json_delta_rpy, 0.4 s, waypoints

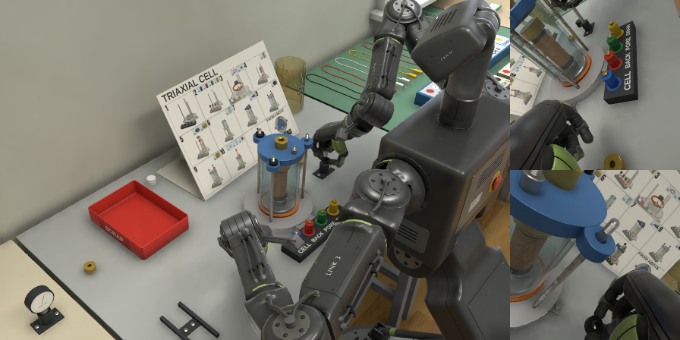R 328 -50 111, 0 -1 -100, 100 1 0, 8, tips 18 30 107, 18 62 108, 6 45 63, -10 42 56, -22 42 51. L 255 286 56, -1 0 -100, -51 86 1, 19, tips 17 -23 107, 17 -71 107, 6 -44 74, -10 -40 66, -22 -39 59. Base. Camera -288 909 965, 53 -59 -62, -74 -67 1

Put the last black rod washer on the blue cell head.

{"right": {"position": {"x": -41.2, "y": 30.5, "z": 107.5}, "rotation": {"roll": 0.3, "pitch": 0.2, "yaw": -0.5}, "grip": 0.00, "thumb": {"thumb_x": 0.4, "thumb_y": 2.3, "thumb_z": -1.5}, "index": {"index_x": 1.5, "index_y": -5.7, "index_z": -2.3}, "middle": {"middle_x": 0.0, "middle_y": -0.2, "middle_z": 0.3}, "ring": {"ring_x": -0.4, "ring_y": 0.3, "ring_z": -0.3}, "little": {"little_x": 0.5, "little_y": -0.5, "little_z": 0.6}}, "left": {"position": {"x": -0.8, "y": 0.1, "z": 0.5}, "rotation": {"roll": 0.0, "pitch": -0.1, "yaw": 0.0}, "thumb": {"thumb_x": 0.0, "thumb_y": -0.1, "thumb_z": 0.0}, "index": {"index_x": 0.0, "index_y": -0.1, "index_z": -0.1}, "middle": {"middle_x": 0.0, "middle_y": 0.8, "middle_z": -0.7}, "ring": {"ring_x": 0.0, "ring_y": -0.1, "ring_z": -0.5}, "little": {"little_x": 0.8, "little_y": -0.1, "little_z": -0.8}}}
